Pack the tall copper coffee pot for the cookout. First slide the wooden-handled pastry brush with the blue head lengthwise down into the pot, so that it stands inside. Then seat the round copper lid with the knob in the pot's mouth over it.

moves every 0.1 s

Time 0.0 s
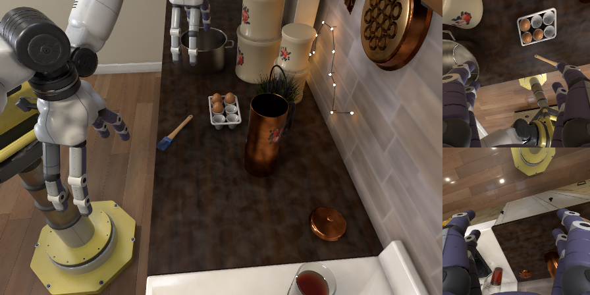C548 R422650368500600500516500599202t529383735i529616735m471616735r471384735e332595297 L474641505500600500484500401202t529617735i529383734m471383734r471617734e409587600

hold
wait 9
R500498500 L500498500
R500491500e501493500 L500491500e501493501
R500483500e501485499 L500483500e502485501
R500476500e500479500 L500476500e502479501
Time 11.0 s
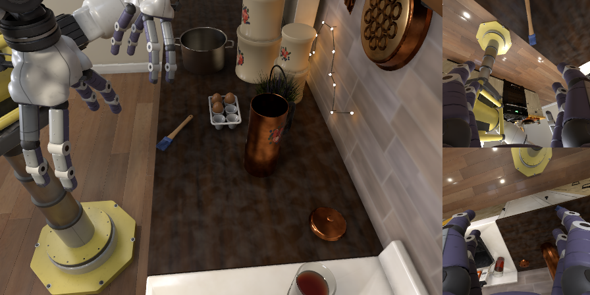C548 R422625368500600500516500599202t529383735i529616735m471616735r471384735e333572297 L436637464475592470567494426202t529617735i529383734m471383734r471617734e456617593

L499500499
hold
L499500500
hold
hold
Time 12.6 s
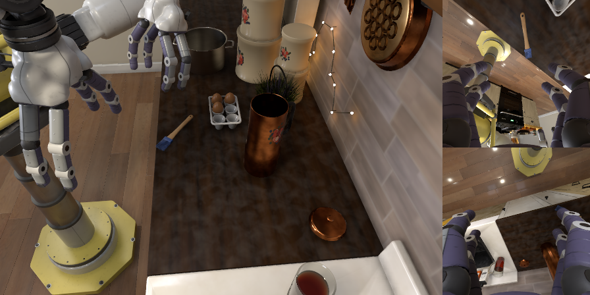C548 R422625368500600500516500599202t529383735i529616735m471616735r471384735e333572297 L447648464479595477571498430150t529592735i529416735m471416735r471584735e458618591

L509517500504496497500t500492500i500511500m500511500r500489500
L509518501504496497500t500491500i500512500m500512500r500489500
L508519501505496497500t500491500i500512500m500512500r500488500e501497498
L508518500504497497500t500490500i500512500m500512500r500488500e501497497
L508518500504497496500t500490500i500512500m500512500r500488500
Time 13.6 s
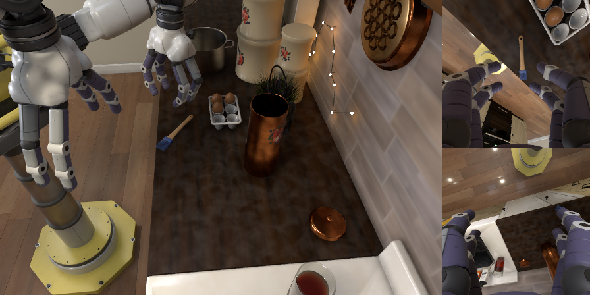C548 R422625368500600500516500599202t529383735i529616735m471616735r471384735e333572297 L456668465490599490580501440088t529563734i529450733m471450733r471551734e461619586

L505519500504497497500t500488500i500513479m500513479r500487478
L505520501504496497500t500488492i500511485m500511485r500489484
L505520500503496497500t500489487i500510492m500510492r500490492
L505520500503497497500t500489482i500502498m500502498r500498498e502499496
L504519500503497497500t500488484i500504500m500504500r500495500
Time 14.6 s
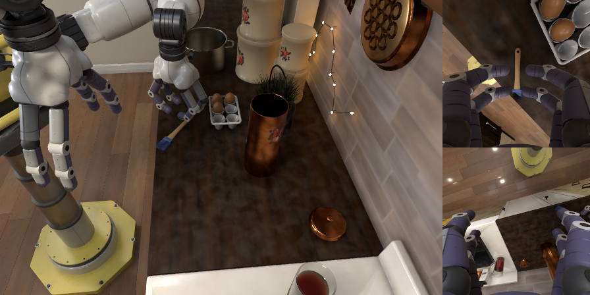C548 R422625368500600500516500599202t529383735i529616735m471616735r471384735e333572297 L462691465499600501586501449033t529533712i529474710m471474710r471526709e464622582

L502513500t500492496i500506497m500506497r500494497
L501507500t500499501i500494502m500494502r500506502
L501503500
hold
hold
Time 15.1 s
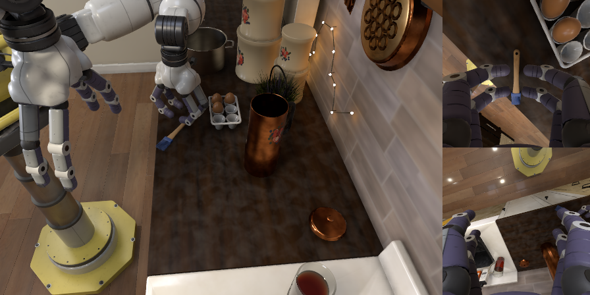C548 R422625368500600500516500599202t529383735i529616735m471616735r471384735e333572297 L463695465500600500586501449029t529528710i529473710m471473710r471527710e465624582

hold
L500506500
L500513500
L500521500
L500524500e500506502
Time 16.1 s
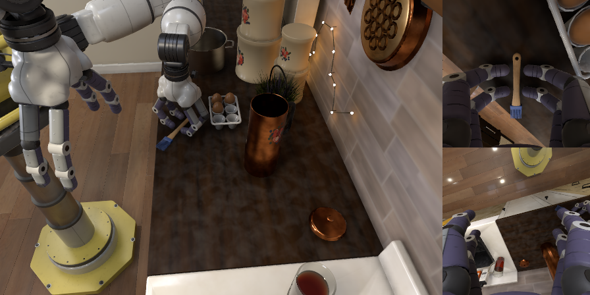C548 R422625368500600500516500599202t529383735i529616735m471616735r471384735e333572297 L463709465500600501586501449030t529528710i529472710m471472710r471528710e465628583

hold
Lt500493500i500504500m500504500r500496500
hold
Li500505500m500505500r500496500
Lt500497500i500505500m500504500r500496500
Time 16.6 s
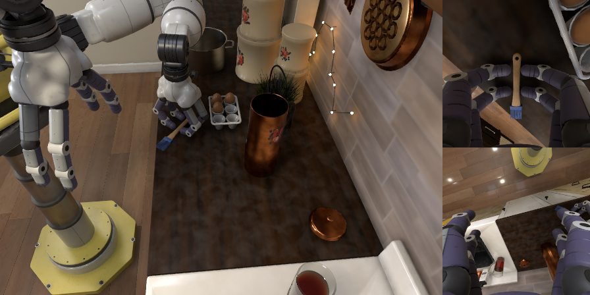C548 R422625368500600500516500599202t529383735i529616735m471616735r471384735e333572297 L463710465500600500586500449020t529521710i529476710m471476710r471524710e465628583

Lm500504500r500496500
Lt500498500i500505500m500504500r500496500
Lt500497500i500505500m500504500r500496500
Lt500497500m500504500r500496500
Lt500502500i500499500m500504500r500496500
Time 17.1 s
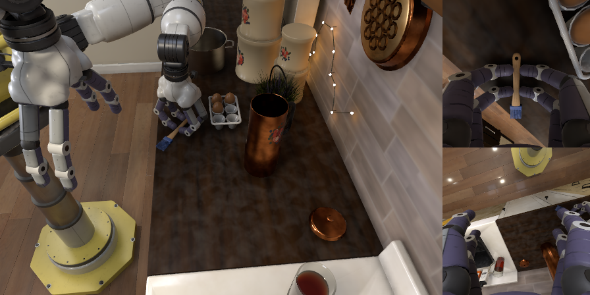C548 R422625368500600500516500599202t529383735i529616735m471616735r471384735e333572297 L463709465500600500586500449012t529519711i529481711m471482711r471519711e465628583

Lt500500499i500501499m500501499r500499499
Lt500498499i500504498m500503498r500497498
Lt500497499i500505498
Lm500504498
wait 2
L500490500
L501477500
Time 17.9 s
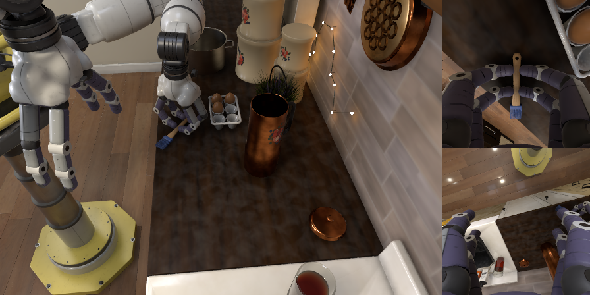C548 R422625368500600500516500599202t529383735i529616735m471616735r471384735e333572297 L463707465500600500586500449010t529518710i529483710m471483710r471518710e465628583

L501462499t500498499i500504498r500495498
L501452499t500497499i500505498m500504498
L503446499500501499500m500505498r500494498e499479495
L504446498500503497500t500496498i500506497m500506497r500494497e499477494
L505446496499507494500r500493497e499479494
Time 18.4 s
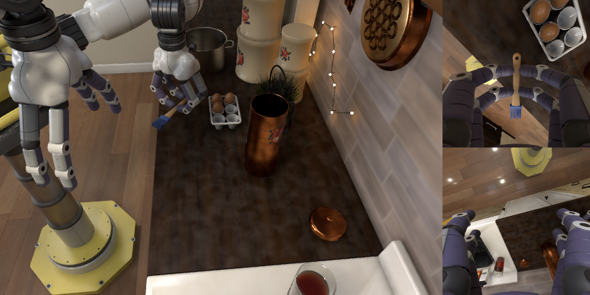C548 R422625368500600500516500599202t529383735i529616735m471616735r471384735e333572297 L464679464504600498584496446010t529518710i529483710m471483710r471518710e464619582

L506446495498510490500e497478495
L507446495498514485500
L508448494498516482500
L510448492499517481500
L512448491500517480500e495479497
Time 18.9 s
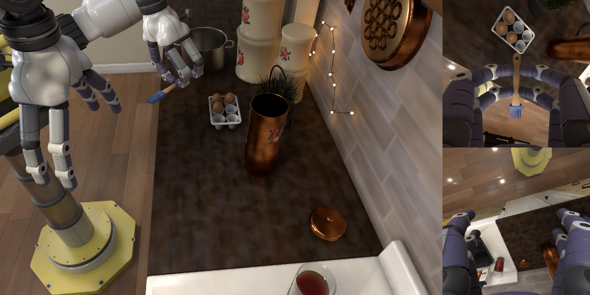C548 R422625368500600500516500599202t529383735i529616735m471616735r471384735e333572297 L470650461531594489560471426010t529518710i529483710m471482710r471518710e462609581

L513449490501517479500
L514451489502516479500
L518452487503515478500
L521454485503514478500e497486495
L523456483504514477500e497487495
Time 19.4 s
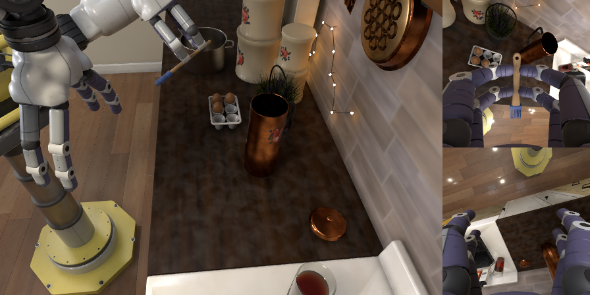C548 R422625368500600500516500599202t529383735i529616735m471616735r471384735e333572297 L481623453560577479522459411010t529518710i529483710m471482710r471518710e460600578

L525459481505513477500e500491495
L530463479506513475500e501494494
L534468477507512474500e502498495
L536474474507511473500e504502494
L539478472508510472500e506506494
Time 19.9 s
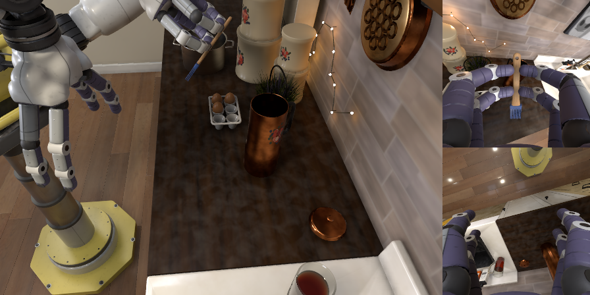C548 R422625368500600500516500599202t529383735i529616735m471616735r471384735e333572297 L497605442581552472488469406010t529518710i529483710m471482710r471518710e461596573

L541485471509509472500e507509494
L541491471509508473500e508512494
L543496471508506476500e510514492
L545501471506504480500e511514489
L545505473504503486500e511513488
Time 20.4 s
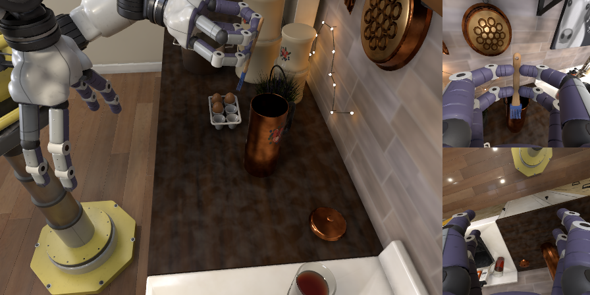C548 R422625368500600500516500599202t529383735i529616735m471616735r471384735e333572297 L524599424593517469469497405010t529518710i529483710m471482710r471518710e466600566

L542506476502503491500e509511489
L531505483
L519505490
L509503495
hold
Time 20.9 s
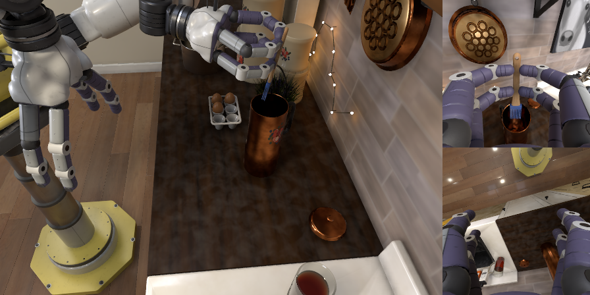C548 R422625368500600500516500599202t529383735i529616735m471616735r471384735e333572297 L536600417594513467467500406010t529518710i529483710m471482710r471518710e469603561

hold
hold
L503505499
L507512498
L508523497500500501500
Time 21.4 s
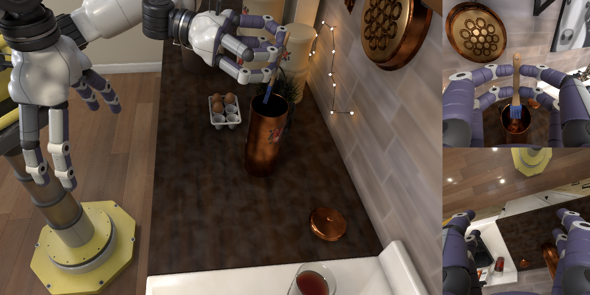C548 R422625368500600500516500599202t529383735i529616735m471616735r471384735e333572297 L538604417594513467467500406010t529518710i529483710m471482710r471518710e469605562

L508533497501500502500e504510498
L505537498501500503500e503509499
L502538499501500504500e503509499
L501535500502500505500
L500530500
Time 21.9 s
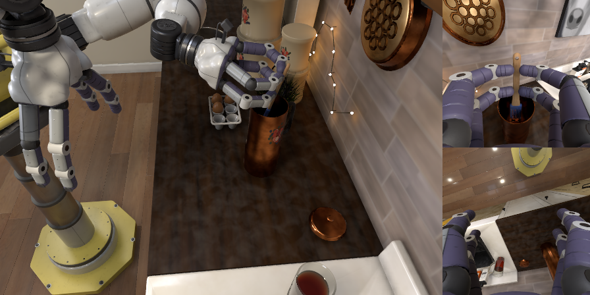C548 R422625368500600500516500599202t529383735i529616735m471616735r471384735e333572297 L540624416593519468467500406010t529518710i529483710m471482710r471518710e471610561

L499521500501500502500
L499515500
L500508500
hold
hold
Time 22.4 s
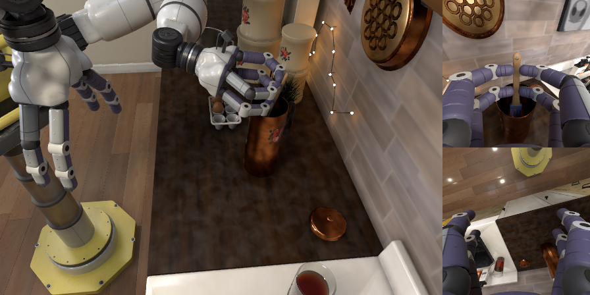C548 R422625368500600500516500599202t529383735i529616735m471616735r471384735e333572297 L540630416592520468467500406010t529518710i529483710m471482710r471518710e472613561

L499499500500500501500
hold
hold
Li500505498m500504498r500495497
Lt500499499i500502499m500502499r500498499
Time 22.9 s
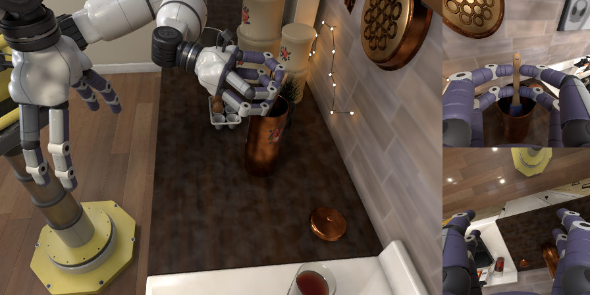C548 R422625368500600500516500599202t529383735i529616735m471616735r471384735e333572297 L539630416592521468467500406010t529518710i529483710m471482710r471518710e472613561

Lt500501500i500499500m500499500r500501500
Lt500504500i500497500m500497500r500503500
Lt500506500i500494500m500494500r500506500
Lt500509500i500490500m500490500r500510500
hold
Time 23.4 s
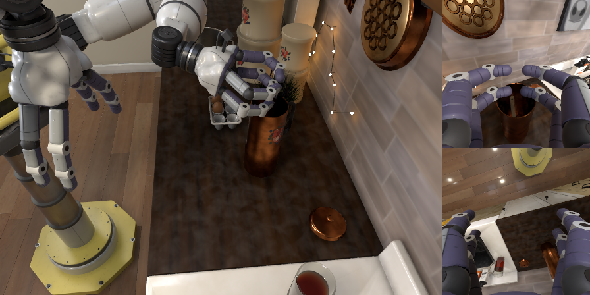C548 R422625368500600500516500599202t529383735i529616735m471616735r471384735e333572297 L539630416592521468467500406025t529526710i529476710m471475710r471525710e472613561

hold
hold
hold
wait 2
L497493501
L494483502
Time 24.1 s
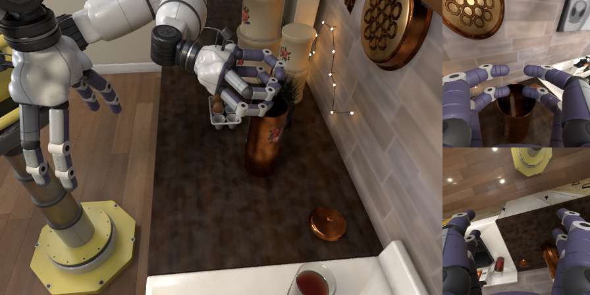C548 R422625368500600500516500599202t529383735i529616735m471616735r471384735e333572297 L539628416592521468467500406031t529528710i529472710m471472710r471528710e472613561

L488468504e494484503
L484456505e492478504
L483450503498499502500e493477498
L485448498495498503500e495476491
L489449490489495506500e498474478
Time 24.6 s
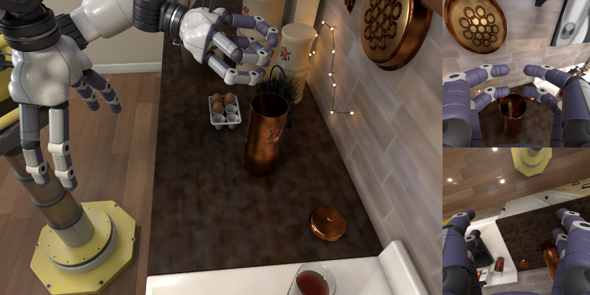C548 R422625368500600500516500599202t529383735i529616735m471616735r471384735e333572297 L531603417592522468469494405031t529528710i529472710m471472710r471528710e469602561

L494453481483492510500
L502465471478490512500
L511483464477489512500
L517499464476488511500
L519508466476488510500e509503455
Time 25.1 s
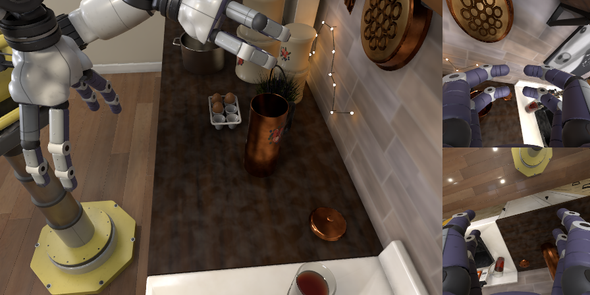C548 R422625368500600500516500599202t529383735i529616735m471616735r471384735e333572297 L534592401591533475495450414031t529528710i529472710m471472710r471529710e472594537

L518514470476487509500
L518516472476487509500
L519519474476487509500
L519520475476486509500
L518520477477486508500
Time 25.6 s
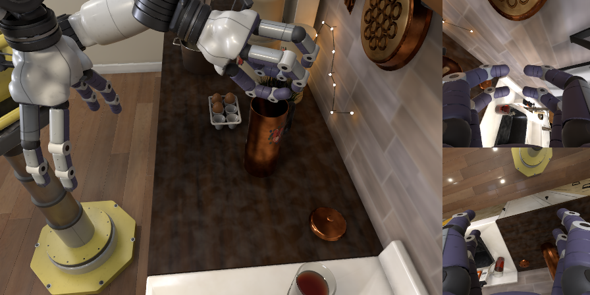C548 R422625368500600500516500599202t529383735i529616735m471616735r471384735e333572297 L544601387589542483528420447031t529528710i529472710m471472710r471529710e476600516

L518519479478485507500
L519521480477484507500
L519522481477485506500e502516472
L519522483477484506500
L518522486478484506500
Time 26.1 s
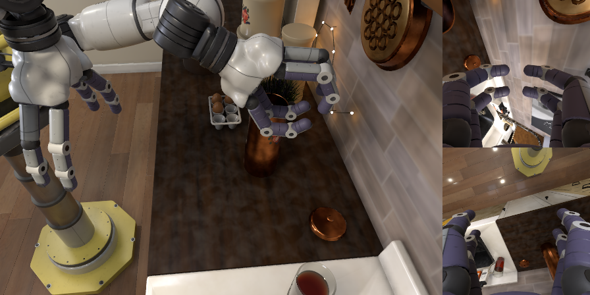C548 R422625368500600500516500599202t529383735i529616735m471616735r471384735e333572297 L554613377586551490551414499031t529528710i529472710m471472710r471529710e477609498

L518522486479483506500
L519523487479482505500
L518525488479482504500
L518525490479482504500
L518526491479481504500e496510480
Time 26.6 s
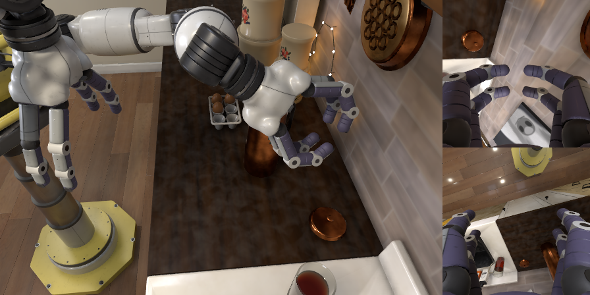C548 R422625368500600500516500599202t529383735i529616735m471616735r471384735e333572297 L564626371581559498552431550031t529528710i529472710m471472710r471529710e476619482

L517527492480480503500e495504482
L516527493480480503500e495507481
L515527494480480503500
L515528495481480502500
L514529496481480502500
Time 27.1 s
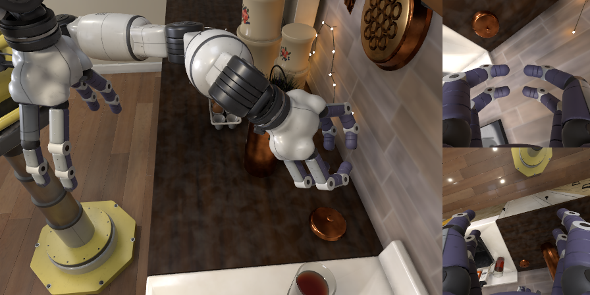C548 R422625368500600500516500599202t529383735i529616735m471616735r471384735e333572297 L572642367575566506527461588031t529528710i529472710m471472710r471529710e472623469

L514530497482479501500
L514532497481478501500
L513538495482478500500
L513543495484479500500
L513549494487483500500
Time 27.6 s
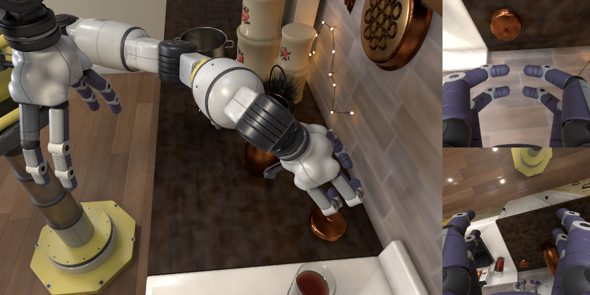C548 R422625368500600500516500599202t529383735i529616735m471616735r471384735e333572297 L579663365568572513488494599031t529528710i529472710m471472710r471529710e466632456

L514551492491489499500
L512552492496495498500
L510548492499499498500
L508536494
L505521496
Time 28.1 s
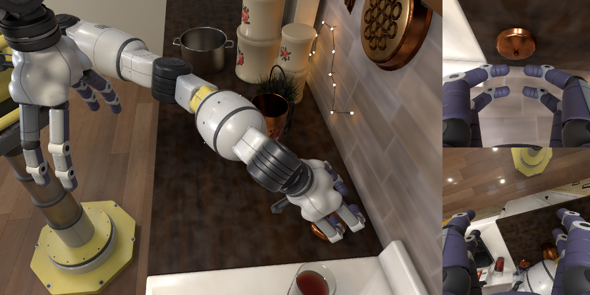C548 R422625368500600500516500599202t529383735i529616735m471616735r471384735e333572297 L584687362567572515479500598031t529528710i529472710m471472710r471529710e461642446

L503509498
hold
L501499500
hold
L501500500500500500500
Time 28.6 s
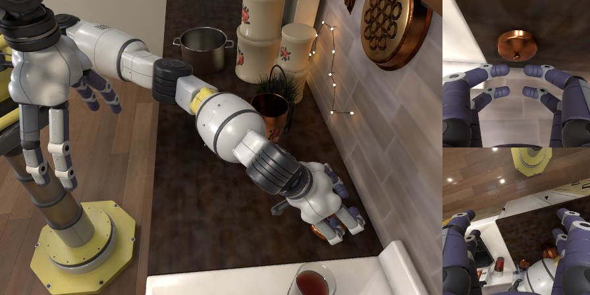C548 R422625368500600500516500599202t529383735i529616735m471616735r471384735e333572297 L584688361568572514480500598031t529528710i529472710m471472710r471529710e461643447

L504504501
L506508502
L507515502
L505519501
L502518500
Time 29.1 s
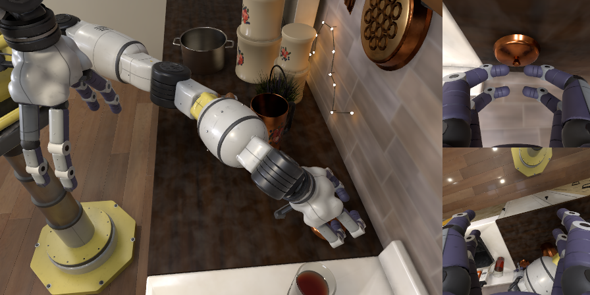C548 R422625368500600500516500599202t529383735i529616735m471616735r471384735e333572297 L587695362568572514480500598031t529528710i529472710m471472710r471529710e460645445

L501513500
hold
L500501500
hold
hold
Lt500493500i500504500m500504500r500495500
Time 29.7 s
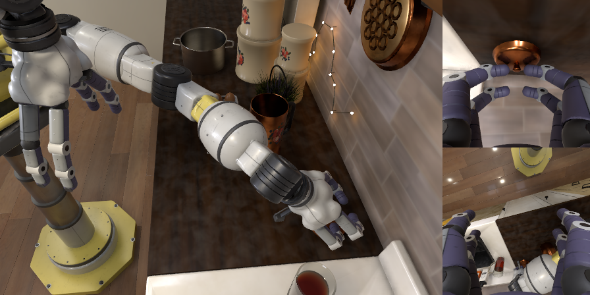C548 R422625368500600500516500599202t529383735i529616735m471616735r471384735e333572297 L587698362568572514480500598031t529528710i529472710m471472710r471529710e461647445

hold
Li500504500m500504500
Lt500497500i500504500m500504500r500495500
Li500504500m500504500r500495500
Lt500498500i500504500m500504500
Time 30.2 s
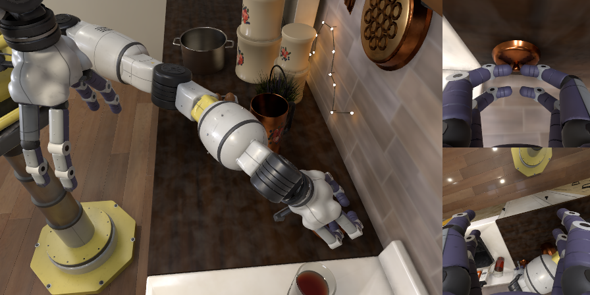C548 R422625368500600500516500599202t529383735i529616735m471616735r471384735e333572297 L587697362568572514480500598017t529521710i529478710m471478710r471521710e461647445

Lt500497500i500504500m500504500r500495500
Lt500502500i500499500m500504500r500495500
Li500499500m500504500
Lm500504500r500495500
Lm500504500r500495500
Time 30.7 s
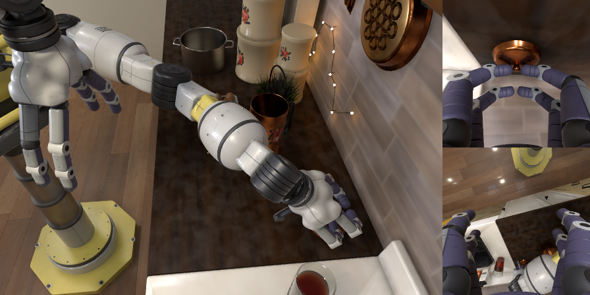C548 R422625368500600500516500599202t529383735i529616735m471616735r471384735e333572297 L587698362568572514480500598018t529522710i529479710m471484710r471514710e461647445

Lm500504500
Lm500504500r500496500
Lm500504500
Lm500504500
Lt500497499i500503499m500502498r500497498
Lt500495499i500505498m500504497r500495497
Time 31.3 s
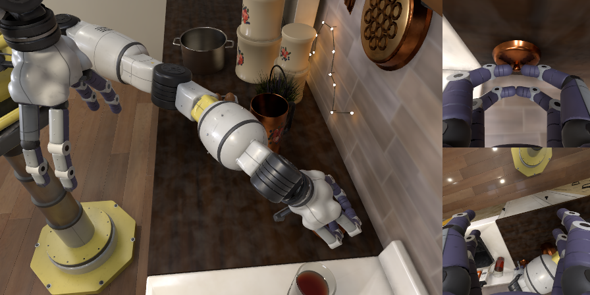C548 R422625368500600500516500599202t529383735i529616735m471616735r471384735e333572297 L587698362568572514480500598017t529522710i529479710m471488711r471511711e461647445

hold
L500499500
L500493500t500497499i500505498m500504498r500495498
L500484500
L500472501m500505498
